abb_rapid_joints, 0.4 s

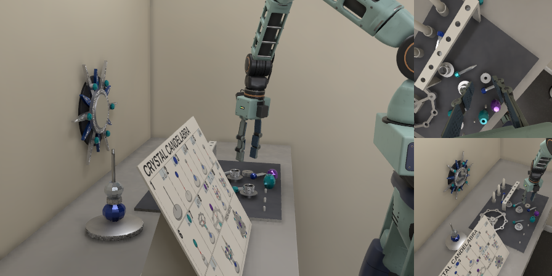R joints 23 50 -25 100 37 32 -32, 430 -346 884, 7 -5 -100, -62 -78 -1, 52. Torso joints 445. Base. Camera 337 1082 1268, 15 -96 -23, -99 -16 2
MoveAbsJ [22.7,50.1,-24.6,100.5,37.3,32.4,-31.7], vmax, fine, tool0;
g_MoveTo 51.7;
Set_torso [444.9];
Set_base [0.0,0.0,0.0];

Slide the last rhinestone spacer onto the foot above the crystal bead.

MoveAbsJ [23.4,50.8,-24.9,100.1,37.5,32.5,-31.2], vmax, fine, tool0;
Set_base [0.1,0.0,0.0];
